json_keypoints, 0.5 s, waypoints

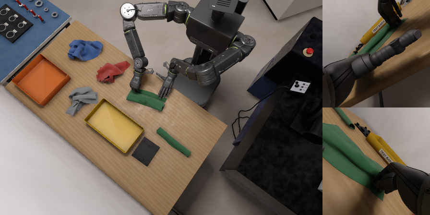R 544 -231 833, 14 3 -99, 97 18 14, 0, tips 11 44 102, 18 41 105, 3 38 105, -11 38 102, -23 40 92. L 426 -90 794, 21 2 -98, -97 -8 -21, 81, tips 103 -4 28, 22 -121 81, 4 -129 85, -15 -122 82, -34 -104 71. Base. Camera 874 176 2095, -24 -16 -96, -55 84 0
{"right": {"points": [527.5, -234.3, 951.5, 534.2, -232.6, 831.3, 553.7, -228.9, 834.1], "thumb": [11.5, 44.2, 102.5], "index": [18.0, 40.8, 105.1], "middle": [3.0, 38.2, 104.9], "ring": [-10.5, 38.4, 102.4], "little": [-23.3, 40.2, 91.8]}, "left": {"points": [400.9, -91.8, 911.3, 376.9, -93.8, 783.4, 474.9, -85.4, 804.5], "thumb": [103.1, -3.5, 27.9], "index": [22.2, -121.4, 80.7], "middle": [3.8, -129.3, 85.2], "ring": [-14.6, -122.1, 81.8], "little": [-33.5, -103.5, 71.5]}, "base": [0.0, 0.0, 0.000]}

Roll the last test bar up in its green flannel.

{"right": {"points": [502.9, -239.1, 949.6, 509.6, -237.3, 829.4, 529.0, -233.6, 832.2], "thumb": [18.4, 75.1, 81.2], "index": [15.4, 19.8, 93.4], "middle": [4.9, 27.3, 98.1], "ring": [-10.5, 38.6, 102.4], "little": [-23.4, 40.9, 91.8]}, "left": {"points": [377.3, -96.9, 910.9, 352.9, -98.6, 783.1, 451.0, -90.3, 803.8], "thumb": [103.4, -3.3, 27.9], "index": [22.2, -121.5, 80.8], "middle": [3.3, -128.7, 85.9], "ring": [-14.6, -122.0, 81.9], "little": [-33.6, -103.4, 71.6]}, "base": [0.1, -0.1, 0.000]}
